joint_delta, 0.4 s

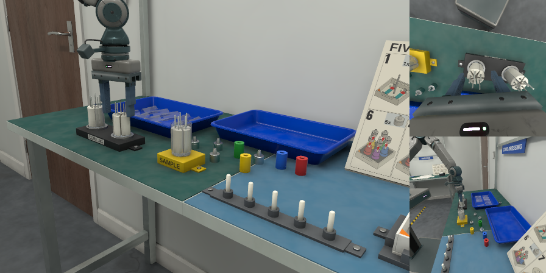R joints -49 46 -42 113 -132 -40 128, 507 138 89, -1 0 -100, -50 87 0, 62. Torso joints 572. Base. Camera 210 -678 304, 53 79 -31, 83 -56 2

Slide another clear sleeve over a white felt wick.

R517499526505500518444500 B500500500
